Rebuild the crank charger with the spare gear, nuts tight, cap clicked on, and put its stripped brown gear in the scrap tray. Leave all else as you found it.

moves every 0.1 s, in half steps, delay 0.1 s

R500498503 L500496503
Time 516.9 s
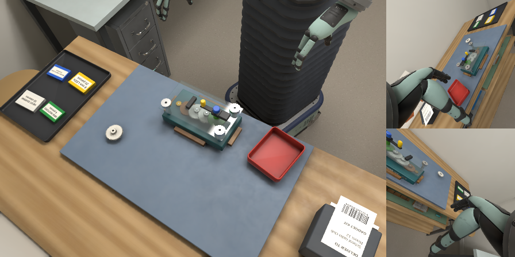C559 R472641433500600500420500440081t513490603i518589604m503590605e513646497 L552622365500600500580500560081t513510603i518411604m503410605e640602368

B504500504
B514501513
B527503525
B539504536
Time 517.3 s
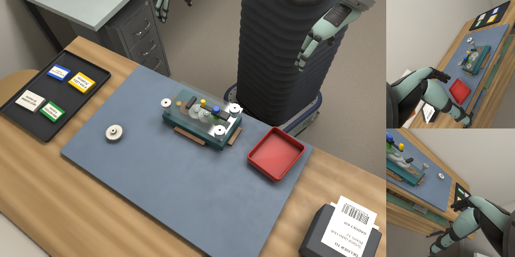C559 R470640426499600500423499437081t513490603i518589604m503590605e508646490 L554621361500600500577501563081t513510603i518411604m503410605e640602367

B549505545
B556506551
B559506554
B558507554
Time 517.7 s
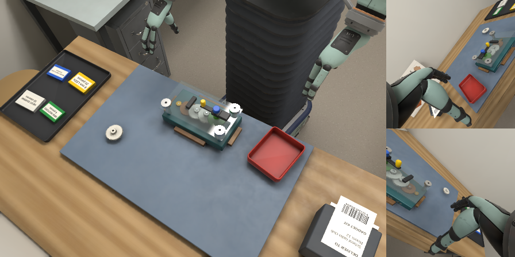C559 R461641388500600501435501424081t513490603i518589604m503590605e490646463 L554622338500600500565499576081t513510603i518411604m503410605e640602361

B555506551
B548505544
B537504534
B525502523
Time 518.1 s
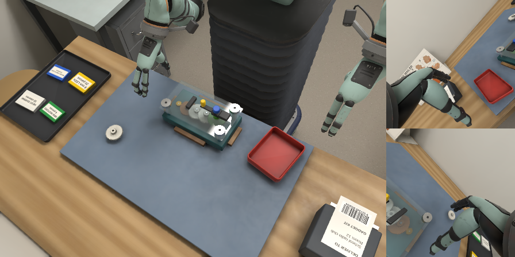C559 R460641363500600501444501417081t513490603i518589604m503590605e479646437 L558623324500600501556499583081t513510603i518411604m503410605e641602357

B512501511
hold
hold
hold
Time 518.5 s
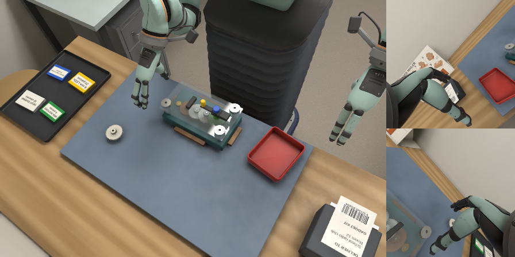C559 R461640360500600500445500416081t513490603i518589604m503590605e478646433 L560622323500600500555500584081t513510603i518411604m503410605e642601356

hold
hold
hold
hold
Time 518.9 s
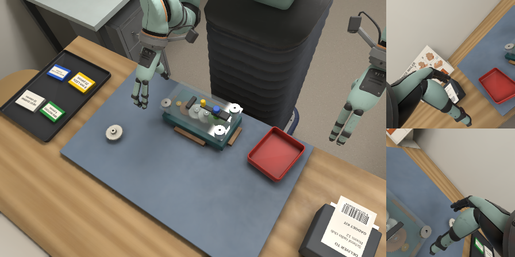C559 R460641359500600501445501416081t513490603i518589604m503590605e477646433 L559622322500600501555499584081t513510603i518411604m503410605e641602356

hold
hold
R495496511500484500500t500501501i500499501m500498500e475502512 L483500509500510500500t500499500i500501500m500502500
R489496520500470500500t500507501i500493501m500493500e449504526 L464504518500520500500t500493501i500507501m500507500
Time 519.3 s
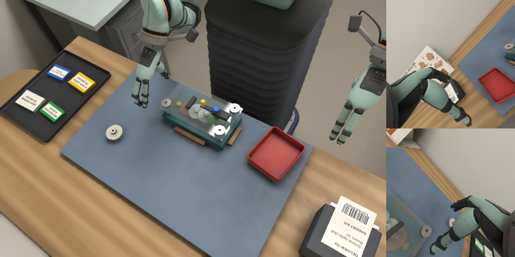C559 R460640361499600500452500412081t513490604i518588605m503589605e475646434 L557623324500600500559500581081t513510603i518412605m503411605e640602355

R485498527500466500500t500511501i500488501m500488500e437504535 L440512529500524500500t500489501i500512501m500512500
R485502530499464499500t500514501i500489500m500488500e433500539 L422520539500524500500t500486501i500514501m500512500
R487502532499464499500t500513500i500494499m500488500e429496543 L412524544500524500500t500487500i500512500m500512500
R487502532501464499500t500512500i500493499m500488500e432490543 L411526545499524501500t500488500i500511500m500512500
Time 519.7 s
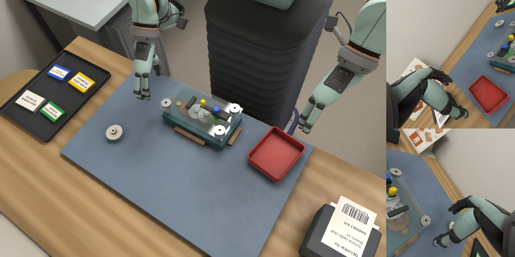C559 R457641366499600500474499403060t513504605i518575606m503576605e461647443 L542627330501600500571499570059t513496605i518426606m504424605e629608346

R487504532501464499500t500512500i500489500m500488500e448490541 L410528547499524501500t500488500i500511500m500512500
R488506530501464499500t500506500i500489500m500489500 L410530547501524501500t500488500i500511500m500512500
R488506530499464499500t500504500i500494500m500495500 L411532545501524501500t500493500i500503500m500501500e409556492
R488504530499464499500t500503500i500495500m500496500 L411534545500524503500t502475494i500515497m500507498
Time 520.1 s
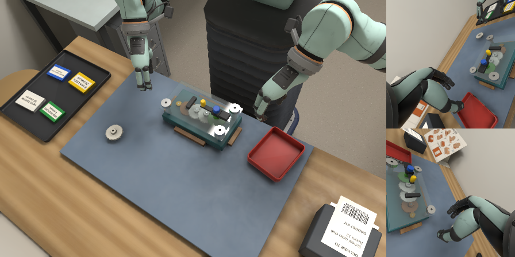C559 R454643373499600500505500400038t513514605i518565606m503563605e452645452 L520636341501600500584499554034t513483605i518437606m504436605e609619342

R488506530500464500500t500503500 L411536545499524501500t500499500i500503500m500504500
R487506529500464500500t500505499i500495499m500497499 L415536544499524501500t501490498i500509498m500506499
R488506527501466499500t502521495i500485497m500492498e484496523 L426534538500524503500t499509502i500496501m500501501
R491508527501466499500t500501500i500500499m500501500e488496519 L440530532501524501500
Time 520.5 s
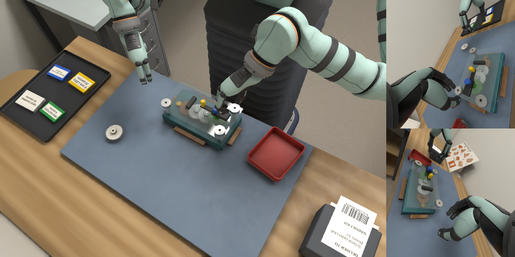C559 R452645379500600500532500405019t514525603i518555604m503558604e447644458 L502644349501600500592499538021t513476604i518444605m504441605e592627343

R492508523500464500500i500503501m500502501e486494517 L462528520501520501500
R494508519500466500500e486494512 L482526511500516503500
R498504511500480500500 L495524506499510501500
R502500504i500501500 L500520503
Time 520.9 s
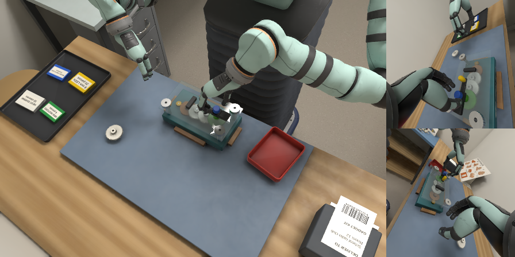C559 R450647382500600499550499413031t513518604i518561606m503561605e445643461 L498650351501600500596500529028t513481604i518441605m504440605e589630345

L501510501
R501498501
hold
hold
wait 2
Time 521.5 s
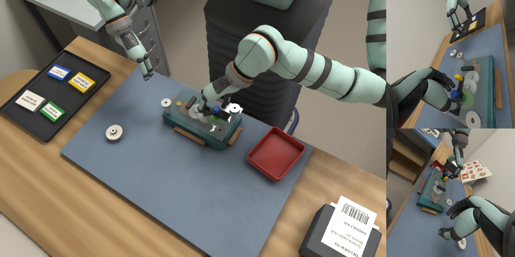C559 R450647382500600499550500413032t513517604i518561605m503561605e445643461 L498651351500600500596500529028t513481604i518441605m504440605e589631346

R503496503 L501494501
hold
R503496503
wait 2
L504500501t500497500i500503500m500503500
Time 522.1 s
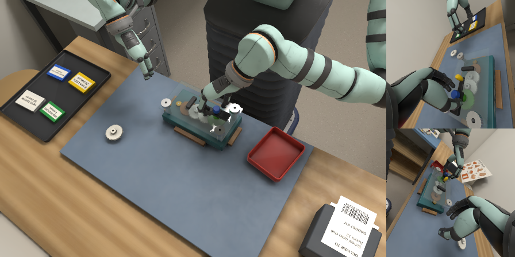C559 R451647382500600499550500413032t513517604i518561605m503561605e445643461 L498651351500600500596500529028t513481604i518441605m504440605e589631346

L503502500t500494500i500505500m500505500
L503500500i500505500m500505500
Lt500495500i500505500m500505500
Lt500496500i500505500m500505500
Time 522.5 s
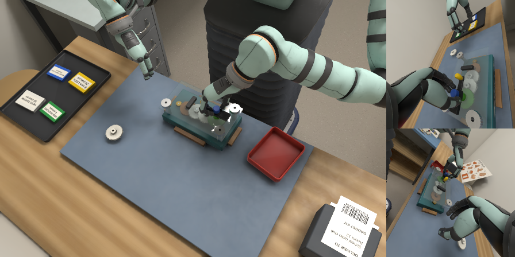C559 R451647382500600499550500413032t513517604i518561605m503561605e445643461 L498652351500600500596500529016t513475604i518446605m504446605e590631346

Lt500496500i500505500m500505500
Lt500496500i500501500m500505500
Lt500501500
Lt501489496i499509497m500503498
Lt502479491i499516494m500506496
hold
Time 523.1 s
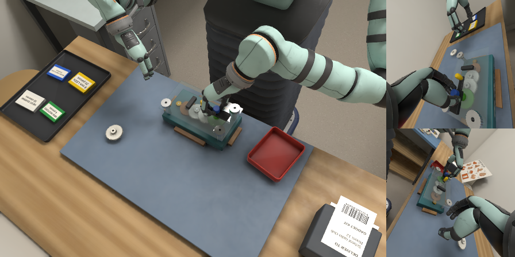C559 R451647382500600499550500413032t513517604i518561605m503561605e445643461 L498652351500600500596500529012t513473604i518448606m503450606e590631346

Lt502480492m500506497
Li499515494
Lt502480492m501507497
Lt502479491i499516493
Lt502478491
hold
Lt501477490i499516493
Lt502476490m500507497
Li498516494
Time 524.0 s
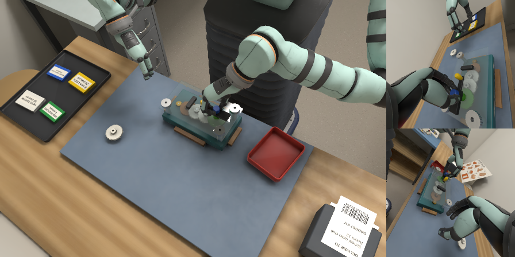C559 R451647382500600499550499413032t513517604i518561605m503561605e445643461 L498652351500600500596500529009t513472604i520451605m503450605e590631346

Lt502475489m500508496
L500494500t502475488i497516493m501509496
L500490500t503473488i497518492
L500488500t503473487
L500484500m501510495
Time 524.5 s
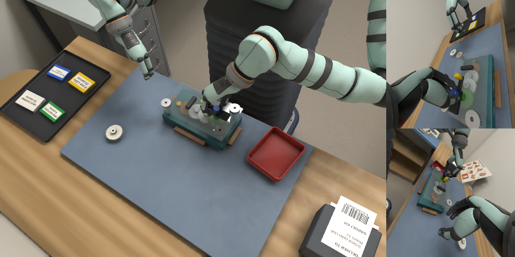C559 R451647382500600499550500413032t513517604i518561605m503561605e445643461 L498651351500600500596500529007t513471604i522453604m504450605e590631346

L501484501
L501486501i495513494m500513494
L501488501t505480490i496508496m501519491
L501492501t505484492i497503498m501523488
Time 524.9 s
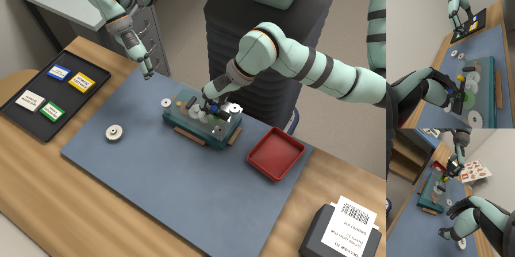C559 R451647382500600499550500413032t513517604i518561605m503561605e445643461 L498649351500600500596500529000t512462601i519462601m502443607e589629345

Lt503490496i499504498m502521490
Lt503494498i500499501m499518493
Lt505493498i500497502m497521491
Lt503494498m500505498
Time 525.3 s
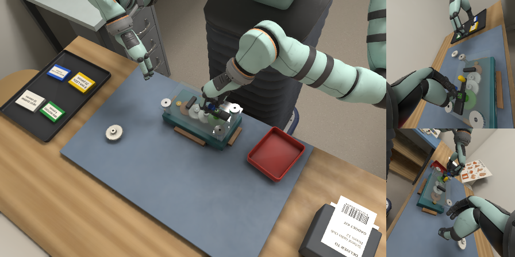C559 R451647382500600499550500413032t513517604i518561605m503561605e445643461 L498648351500600500596500529000t512459600i518463601m504455603e589629345

Lt501509504i500491504m500497502
Lt502505504i501495504m500500502
Lm500502502
Lt503503503i500498502m500504501
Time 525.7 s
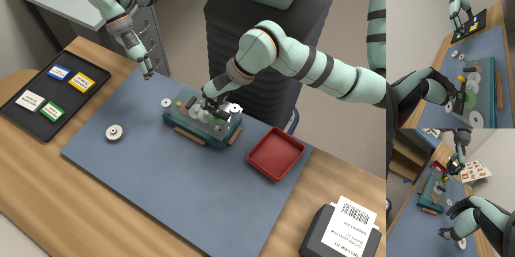C559 R451647382500600499550500413032t513517604i518561605m503561605e445643461 L498649351500600500596500529000t510461602i518460604m503454605e589629345

Lt503504502m500501500
Lt503500500i499500500m500503498
hold
Lt503501500i501499501
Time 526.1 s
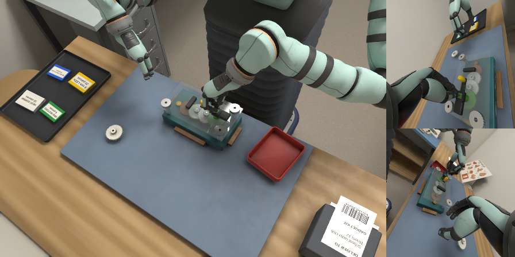C559 R451647382500600499550500413032t513517604i518561605m503561605e445643461 L498649351500600500596500529000t509461603i517461604m503455606e589629345

Lm500502499
Lt503501500
Lt502501500i501498501
hold
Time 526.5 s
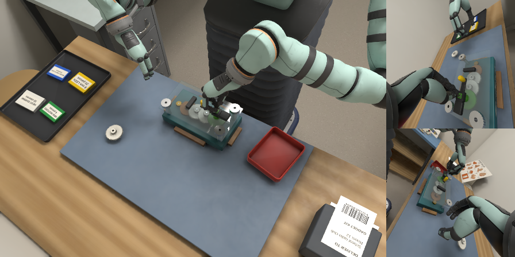C559 R451647382500600499550500413032t513517604i518561605m503561605e445643461 L498649351500600500596500529000t510461602i518461604m503455606e589629345

Li501498501
Lt502501500
hold
Lt501502500i501498501
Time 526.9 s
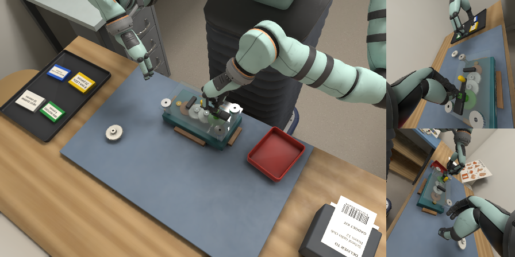C559 R451647382500600499550500413032t513517604i518561605m503561605e445643461 L498649351500600500596500529000t510461602i519461605m503455605e589629345

L504492501500502500500t501503501i501497501m501501499
L511482500500504500500t501509502i502491502m500495500
L527476495500506500500t501518502i501482502m500488500
L549478488500506500500t501520501i501481501m500485500
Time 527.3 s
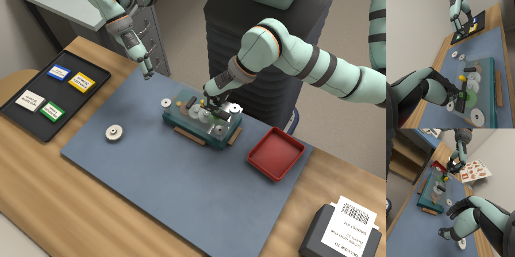C559 R451647382500600499550499413032t513517604i518561605m503561605e445643461 L501646351500600499597500526003t510469603i520454607m503451605e591627343

L570484486500506500500i500482500e571486503
L585492489500506500500t501508500i499490499
L590500491500506500500i499496499
L593506497501506499500t501501501i499500499
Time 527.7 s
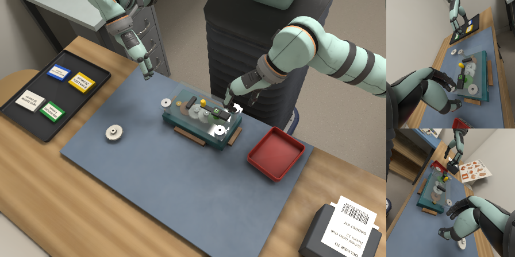C559 R451647382500600499550499413032t513517604i518561605m503561605e445643461 L518644348499600499598501521032t511483604i519438606m503440605e611623346

L592510501501506499500
L591512503500506500500i499500500e601468550
L592512504501506499500t501499500i499501500e597462558
L592512504500506497500e594452560
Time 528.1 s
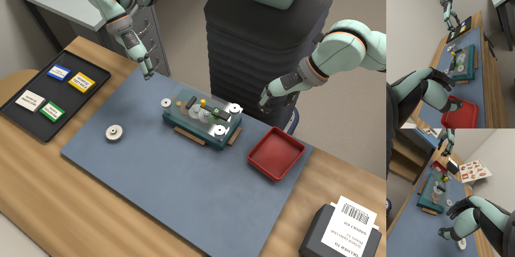C559 R451647382500600499550499413032t513517604i518561605m503561605e445643461 L541647348500600500599500516031t512483604i518439606m503440605e634616356

L591514505499506499500t501499500e584448568
L589520507500506500500e575450575
L583530514501506499500e561460576
L570546525500506497500e544482576
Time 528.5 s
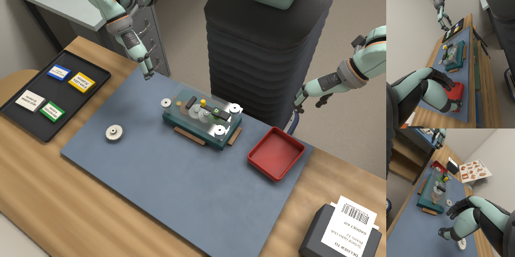C559 R451647382500600499550500413032t513517604i518561605m503561605e445643461 L560653350500600500599500511030t513482604i518440605m503440605e651605373

L559558531499506499500e529500577
L555562535500506500500e522504576
L555564535501506499500e518502569
L552564535500506497500
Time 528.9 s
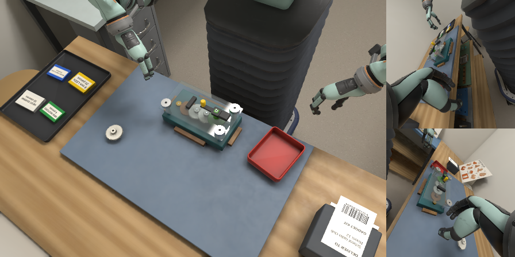C559 R451647382500600499550500413032t513517604i518561605m503561605e445643461 L571666356499600500600501507030t513482604i518440605m503440605e656605390

L551562534499506499500
L546556532499506499500
L539548528499506499500
L528534520501508499500
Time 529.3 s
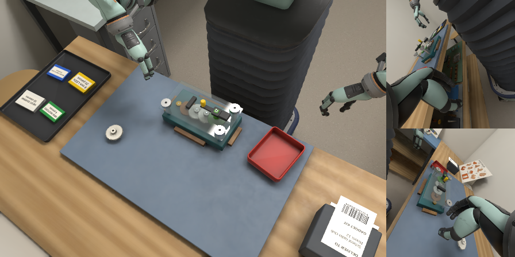C559 R451647382500600499550500413032t513517604i518561605m503561605e445643461 L582679363500600499600500502030t513482604i518440605m503440605e658605400

L517518511501506499500
hold
hold
hold
hold
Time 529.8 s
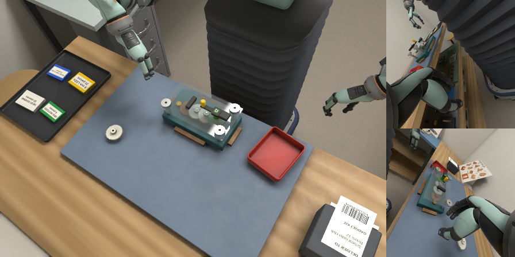C559 R451647382500600499550500413032t513517604i518561605m503561605e445643461 L584682364500600500600500500030t513482604i518440605m503440605e658604400

L499498501
L497498503
hold
hold
L489482495500496500500t500501500i500498500m500498500
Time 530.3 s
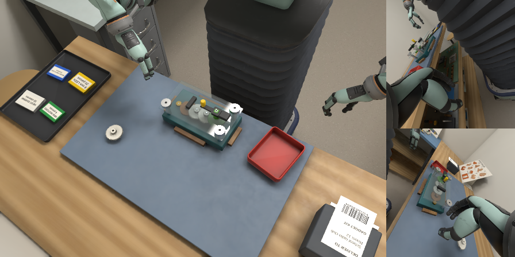C559 R451647382500600499550500413032t513517604i518561605m503561605e445643461 L584682364500600500600500500030t513482604i518440605m503440605e658604400

L477468487500492500500e498506496
L464452480500490500500
L451436473499490501500
L447428469499492501500
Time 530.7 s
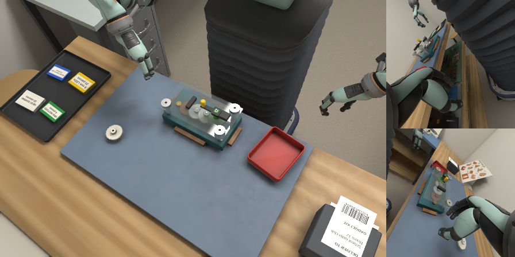C559 R451647383500600499550500413032t513517604i518561605m503561605e445643461 L578674361500600500600500506033t513483604i518438606m503438605e657605396

L445428468500490500500
L444428469500490500500e484508438
L444428469500490500500e479506431
L439436468501490501500e469508422
